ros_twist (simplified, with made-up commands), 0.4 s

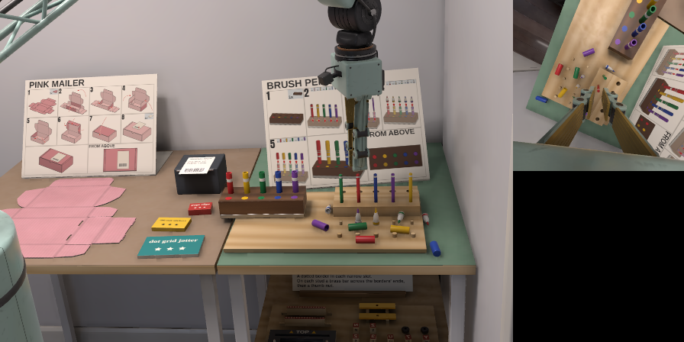R 725 -612 929, 0 1 -100, 95 33 1, 19. Base. Camera -761 -641 1519, 91 16 -38, 14 -99 -9

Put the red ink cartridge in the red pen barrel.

twist: {linear: {x: 0.000, y: -0.002, z: -0.006}, angular: {x: 0.00, y: 0.00, z: 0.00}}
gripper: {position: 0.019}
cmd_vel: {linear: {x: 0.000, y: 0.000}, angular: {z: 0.000}}
